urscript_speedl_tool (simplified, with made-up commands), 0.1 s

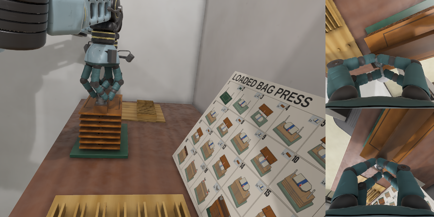R -151 157 636, 0 100 0, 72 0 70, 0, tips 18 -14 129, 19 1 128, -19 15 130, -19 0 129. L -179 179 829, 0 100 0, -24 0 -97, 0, tips 19 2 106, 19 -14 108, -19 -2 106, -19 14 108. Base. Camera 333, 3 27 96, 100 -10 0

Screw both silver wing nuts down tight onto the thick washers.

right: speedl(in_tool([0.004, -0.003, -0.004, 0.01, -0.01, -0.09]), a=5)
right: rq_move(249)
right: set_thumb([0.001, -0.018, 0.001])
right: set_index([0.000, 0.031, 0.004])
right: set_middle([0.000, 0.022, -0.003])
right: set_ring([0.000, -0.026, 0.008])
left: speedl(in_tool([-0.001, 0.004, 0.000, 0.04, 0.00, -0.08]), a=5)
left: rq_move(247)
left: set_thumb([0.000, 0.018, 0.002])
left: set_index([0.000, -0.026, 0.001])
left: set_middle([0.000, -0.027, 0.002])
left: set_ring([0.000, 0.017, 0.000])
set_base([0.000, 0.000, 0.00])
